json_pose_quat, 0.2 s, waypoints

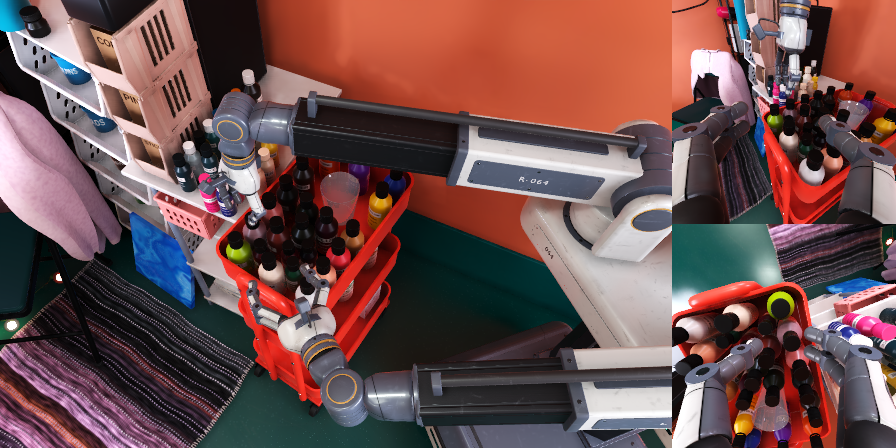R 661 -473 934, 12 2 -99, 43 -90 3, 45, tips 0 -32 145, 12 30 146, -12 30 146. L 632 -264 984, 15 -97 -21, -99 -14 -6, 78, tips 0 48 145, 12 -47 147, -12 -47 147. Camera 668 144 1763, -18 -52 -83, -95 32 0
{"right": {"position": [0.661, -0.473, 0.934], "rotation": [0.001, 0.974, 0.219, 0.059], "gripper": 0.045, "thumb": [0.000, -0.032, 0.145], "index": [0.012, 0.030, 0.146], "middle": [-0.012, 0.030, 0.146]}, "left": {"position": [0.632, -0.264, 0.984], "rotation": [0.395, 0.576, -0.522, 0.489], "gripper": 0.078, "thumb": [0.000, 0.048, 0.145], "index": [0.012, -0.047, 0.147], "middle": [-0.012, -0.047, 0.147]}}

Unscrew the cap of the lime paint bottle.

{"right": {"position": [0.686, -0.458, 0.933], "rotation": [0.025, 0.973, 0.225, 0.049], "gripper": 0.050, "thumb": [0.000, -0.034, 0.145], "index": [0.012, 0.033, 0.146], "middle": [-0.012, 0.033, 0.146]}, "left": {"position": [0.627, -0.288, 0.965], "rotation": [0.405, 0.595, -0.497, 0.485], "gripper": 0.079, "thumb": [0.000, 0.049, 0.145]}}
